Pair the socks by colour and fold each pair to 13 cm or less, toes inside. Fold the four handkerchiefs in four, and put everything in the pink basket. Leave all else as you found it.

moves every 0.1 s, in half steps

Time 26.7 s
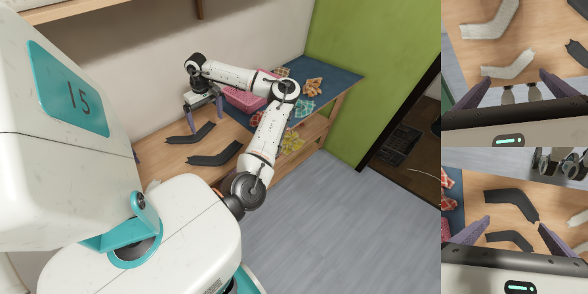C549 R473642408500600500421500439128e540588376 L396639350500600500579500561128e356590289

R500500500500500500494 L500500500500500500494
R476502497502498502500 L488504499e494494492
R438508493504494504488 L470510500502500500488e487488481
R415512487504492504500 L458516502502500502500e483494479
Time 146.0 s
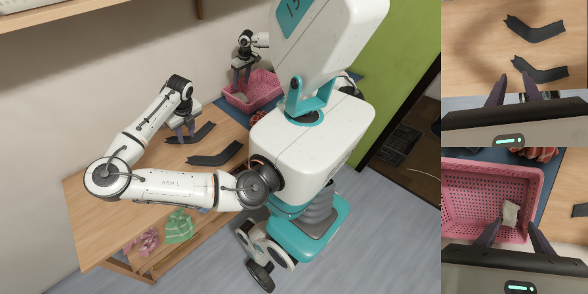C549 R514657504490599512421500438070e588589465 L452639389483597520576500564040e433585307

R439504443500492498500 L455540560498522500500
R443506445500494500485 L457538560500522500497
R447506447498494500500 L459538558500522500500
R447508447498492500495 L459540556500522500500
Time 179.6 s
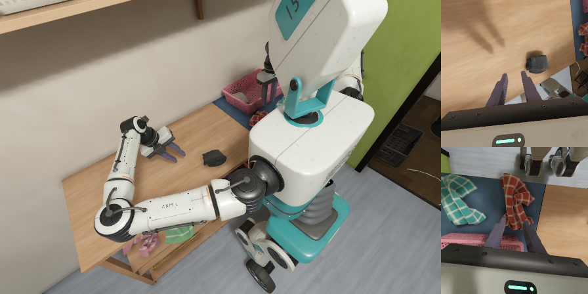C549 R547656460500600500418500443045e622587460 L439663383530592524584463540035e431609293

L471478480497496512500
hold
hold
hold
hold
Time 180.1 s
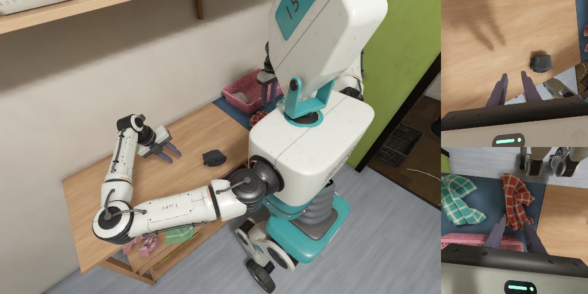C549 R547656460500600500418500443045e622587460 L437661381526594524584466541035e432608292

R477502481500514500505 L492498494
R456502464500528500511 L485498489498500502500
R448502455500534500500e442470507 L481498487498498502500
R448504455500534500514e442472505 L483496487498498502500
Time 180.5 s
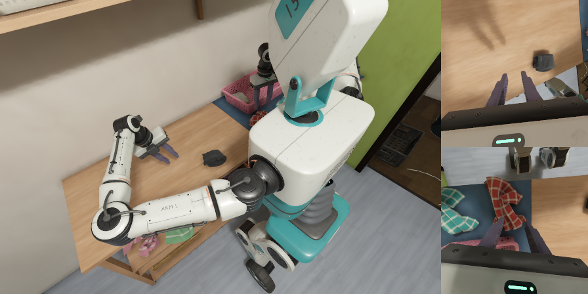C549 R538657452500600500408500461062e613583461 L434661379525594523584467542035e432607291

R450506455500534500500e440474501 L485496487500498504500
R450506457500534500505e442476497 L483498487
R450506459500534502500 L483496487498498502500
R450506457500534502506 L485496487498498502500
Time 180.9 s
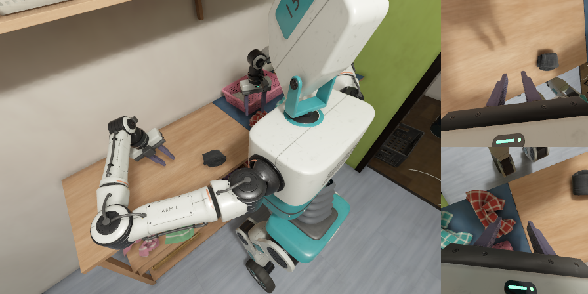C549 R527658443501600500401501486073e600577461 L430660376523595522584469544035e432607289

R450508457500532502500 L487496489
R452508457500532502506 L485498489498500502500
R454508459498534500500 L487498489498498504500
R454508459498534500505e441484481 L487496489
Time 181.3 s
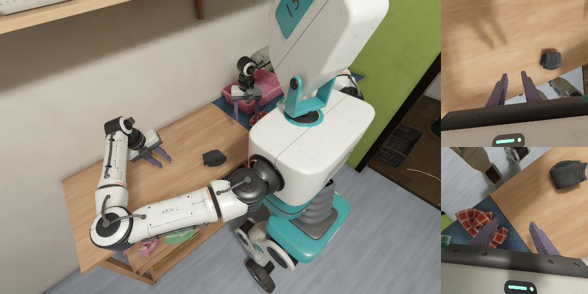C549 R516660434501600500401501512085e586575459 L427659374521595522585471545035e433607288

R452508459500534502500 L487496489500498502500
R452508459500534502504 L487496489498498502500
R452510459500532502500 L487496489498498502500
R452510457500532500504 L486496491498498502500
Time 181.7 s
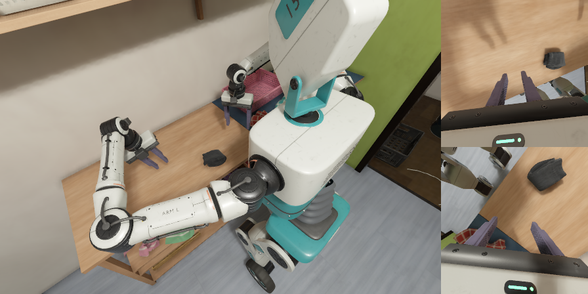C549 R506662425501600500407500536093e573572453 L424659371520596521584473546035e433607287

R448510453500534500500 L487498489498498504500
R447510451500534502504e438494463 L487498489
R445512451500532502500e440496461 L489496489500498502500
R445512451500532502504e440502459 L489496489500498502500
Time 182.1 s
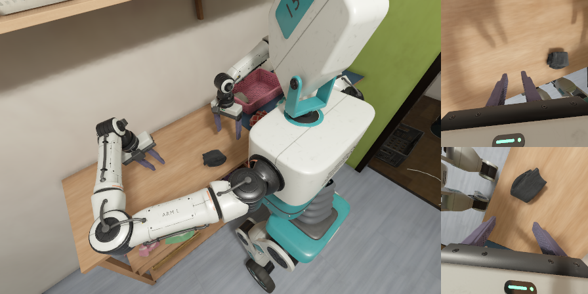C549 R494665414501600500419500559101e558571445 L421658369517596521584475548035e433606285

R447514451500532502500e442506459 L487496489498498502500
R448516453500532502504e446508457 L486496491498498502500
R452518457500532500500e452510457 L488496491498498502500
R458518462500532500504 L490496491498498502500
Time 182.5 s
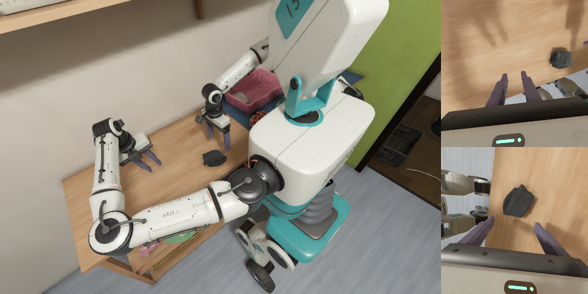C549 R483668404501600500437500577109e546573436 L419657367516597519584477549035e434606285

R464518466500532502500 L490496493500498502500
R469520472500534502503 L492498496500496504500
R479522481500534502500 L496498496
R487524489500530502500 L498500498498498502500
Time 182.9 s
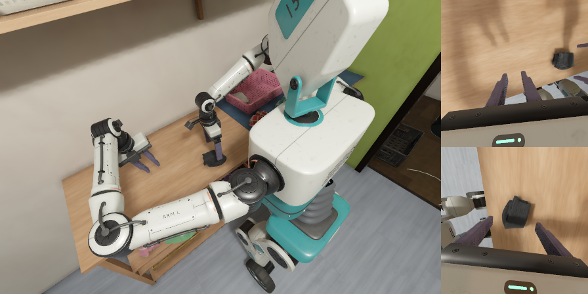C549 R477673398500600500458500591112e539576429 L417656366513597519583479551035e434606284

R494530496500518502500
R498536498
R500544500
R500552500e488534507
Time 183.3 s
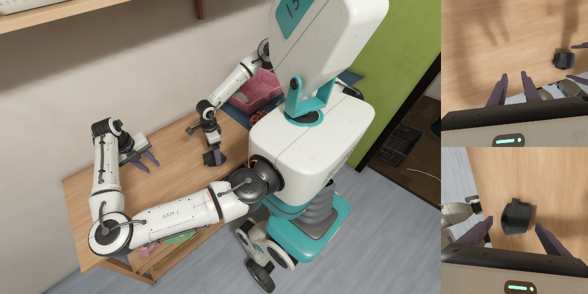C549 R476682398500600500463500593112e536579428 L417656366513597519583479552035e434606284

R500558500e487546513
R500556500e489548513 L500500500
R500534500500500500500
hold
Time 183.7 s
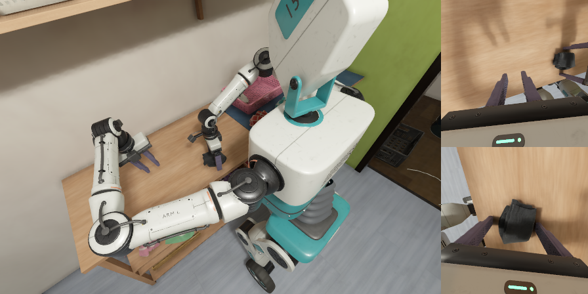C549 R476691398500600500463500593112e534588430 L417656366513597519583479552035e434606284

hold
hold
R500500500500500500487
R500500502
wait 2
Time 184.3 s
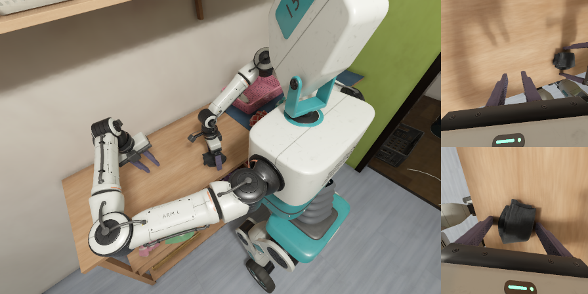C549 R476691398500600500463500593112e534588430 L417656366513597519583479552035e434606284

hold
hold
R500500500500500500487
hold
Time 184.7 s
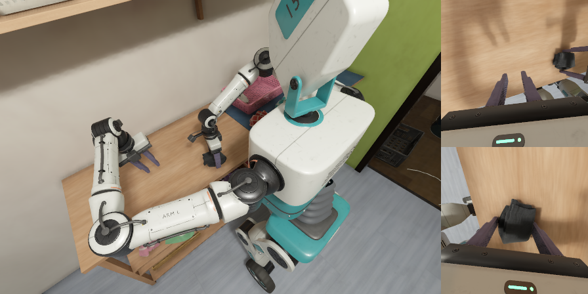C549 R476691398500600500463500593086e534588430 L417656366513597519583479552035e434606284

R498500502500500500487
hold
hold
hold
R500500500500500500490
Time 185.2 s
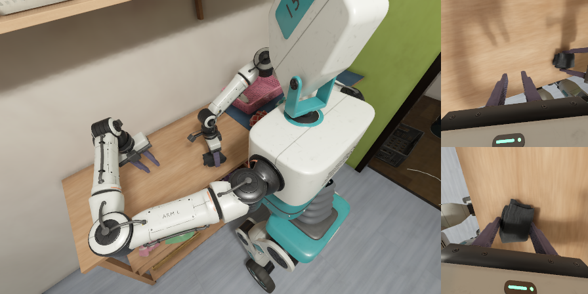C549 R476691398500600500463500593073e534589430 L417656366513597519583479552035e434606284

R500500500500500500490
R500500502500500500496
hold
hold
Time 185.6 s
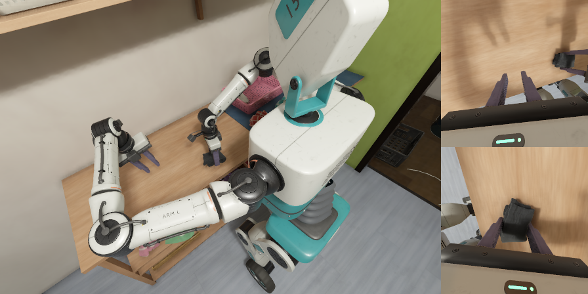C549 R476691399500600500463500593059e534589430 L417656366513597519583479552035e434606284

R500500500500500500490
R500500500500500500490
R500500500500500500497
hold
hold
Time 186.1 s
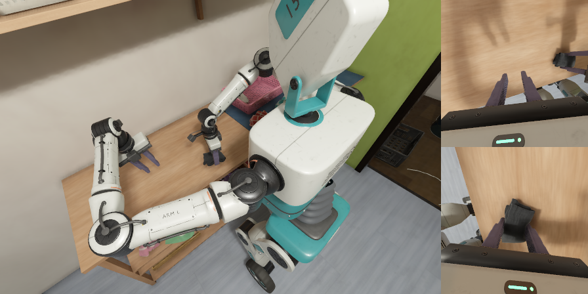C549 R476691399500600500463500593049e534589431 L417656366513597519583479552035e434606284

hold
hold
hold
R500500500500500500490
R500500500500500500490
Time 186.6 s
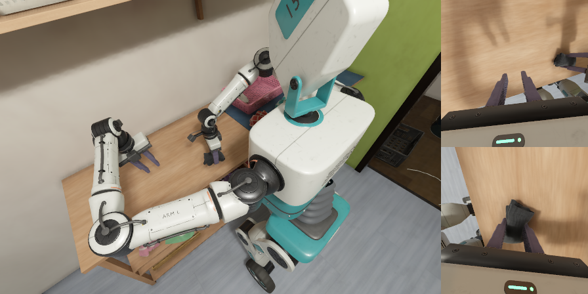C549 R476691399500600500463500593036e534589431 L417656366513597519583479552035e434606284

R500500500500500500497
hold
hold
hold
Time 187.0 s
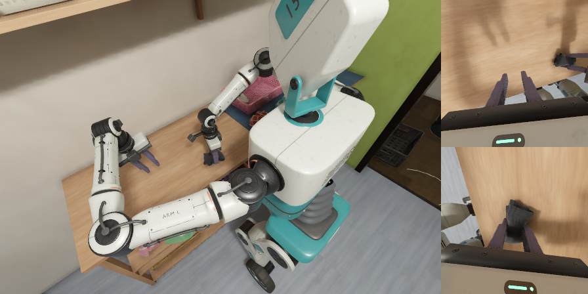C549 R476691399500600500463500593034e534589431 L417656366513597519583479552035e434606284

hold
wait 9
R500484502
R502468504
R504462504
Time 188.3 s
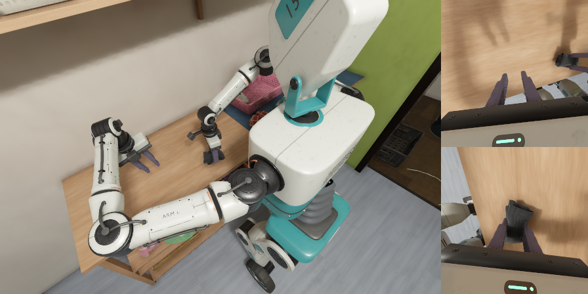C549 R476689399500600500463500593034e535587431 L417656366513597519583479552035e434606284

R504464506
R504464508
R507464510
R511464517500498500500
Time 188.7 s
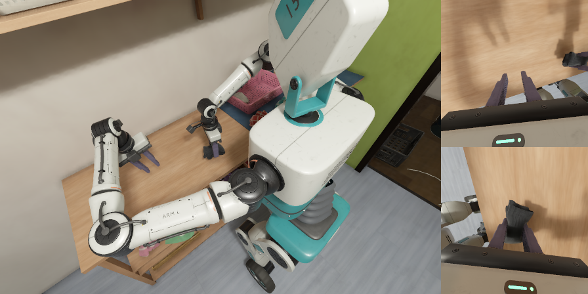C549 R477680401500600500463500593034e538582433 L417656366513597519583479552035e434606284

R517464525500494500500
R522462535500492500500
R530458544500494500500
R537458554500494498500
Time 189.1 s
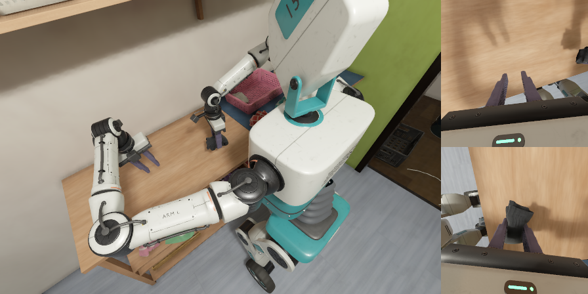C549 R482671408499600500459500591034e546577439 L417656366513597519583479551035e434606284

R543458562500494498500
R548458569500494498500
R550460575500494500500
R552464577500494500500e572484536
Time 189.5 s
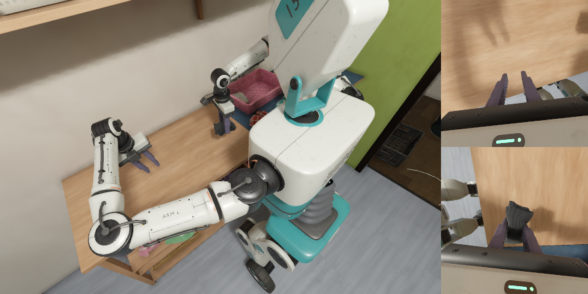C549 R492662423499600500454500589034e560573448 L417656366513597519583479551035e434606284

R552468579500494498500e570488532
R554472581500494498500e568496530
R552476581500492498500e567502528
R548484577500492498500e561506523
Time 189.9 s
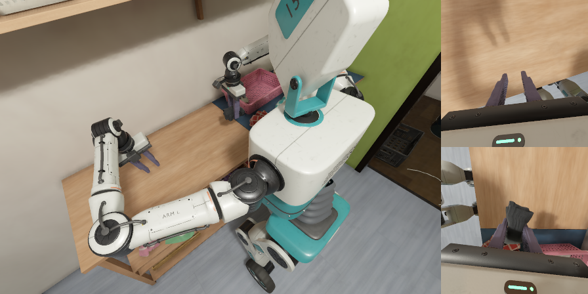C549 R504655441500600500450500586034e576572455 L417656366513597519583479552035e434606284

R544490576502494498500
R542496576502494500500
R542500578500494500500
R544504582500494498500
